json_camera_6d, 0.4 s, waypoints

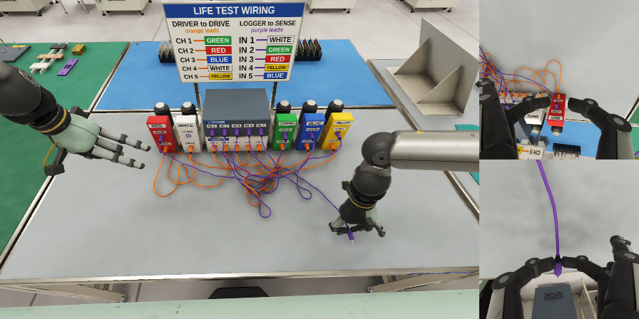R 330 217 649, 12 74 66, 99 -16 0, 7, tips 0 -15 128, 23 84 142, 0 10 130, -23 86 141. L -329 -5 541, 13 44 89, -99 -3 15, 23, tips 0 22 129, 23 -100 131, 0 -20 130, -23 -103 129. Base. Head -2 53. Camera 695, 0 -60 -80
{"right": {"position": [0.330, 0.217, 0.649], "rotation": [-0.105, -0.654, 0.749, 0.987, -0.162, -0.002], "gripper": 0.007, "thumb": [0.000, -0.015, 0.128], "index": [0.023, 0.084, 0.142], "middle": [0.000, 0.010, 0.130], "ring": [-0.023, 0.086, 0.141]}, "left": {"position": [-0.329, -0.005, 0.541], "rotation": [-0.094, 0.900, -0.426, -0.988, -0.030, 0.154], "gripper": 0.023, "thumb": [0.000, 0.022, 0.129], "index": [0.023, -0.100, 0.131], "middle": [0.000, -0.020, 0.130], "ring": [-0.023, -0.103, 0.129]}, "base": [0.000, 0.000, 0.000], "head": [-0.033, 0.927]}

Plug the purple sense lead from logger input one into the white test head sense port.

{"right": {"position": [0.331, 0.215, 0.648], "rotation": [-0.106, -0.653, 0.750, 0.987, -0.162, -0.002], "gripper": 0.000, "thumb": [0.000, -0.012, 0.127], "index": [0.023, 0.080, 0.144], "middle": [0.000, 0.006, 0.128], "ring": [-0.023, 0.080, 0.144]}, "left": {"position": [-0.329, -0.005, 0.541], "rotation": [-0.094, 0.900, -0.427, -0.988, -0.030, 0.154], "gripper": 0.023, "thumb": [0.000, 0.021, 0.129], "index": [0.023, -0.103, 0.128], "middle": [0.000, -0.020, 0.130], "ring": [-0.023, -0.102, 0.129]}, "base": [0.000, 0.000, 0.000], "head": [-0.033, 0.926]}
